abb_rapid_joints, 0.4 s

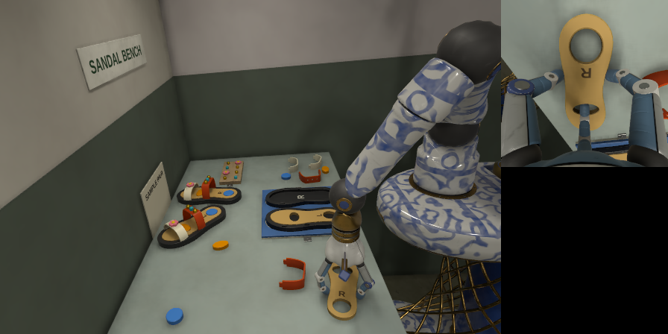R joints -67 47 -38 126 64 30 21, 358 200 16, 0 0 -100, 73 -68 0, 71, tips 0 -43 147, 37 22 147, -38 22 147. Torso joints 573. Base. Camera 504 787 638, 8 -89 -44, -100 -4 -9
MoveAbsJ [-66.7,47.1,-37.6,125.9,64.4,29.8,20.8], vmax, fine, tool0;
g_MoveTo 70.8;
Set_thumb [0.0,-42.9,146.7];
Set_index [37.2,22.3,146.8];
Set_middle [-37.9,22.2,146.5];
Set_torso [572.6];
Set_base [0.0,0.0,0.0];

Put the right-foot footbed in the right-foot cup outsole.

MoveAbsJ [-66.9,46.9,-37.8,125.9,64.2,29.9,21.0], vmax, fine, tool0;
g_MoveTo 51.4;
Set_thumb [0.0,-28.7,143.6];
Set_index [19.1,11.0,141.7];
Set_middle [-19.3,10.8,141.5];
Set_base [0.0,-0.1,0.0];
